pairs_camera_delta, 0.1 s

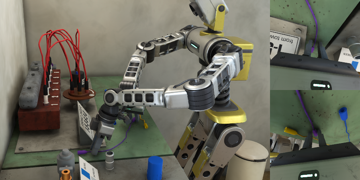R -5 124 1349, 11 62 78, -96 -13 24, 19. L -146 212 1100, -37 90 24, 25 35 -90, 20. Base. Camera 608, 4 -93 -35

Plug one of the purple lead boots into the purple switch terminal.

R: position x=+0 y=+0 z=+0 grip=-19 | L: position x=+0 y=+0 z=+0 grip=-20 | base forward=+0 left=+0 turn_left=+0.0
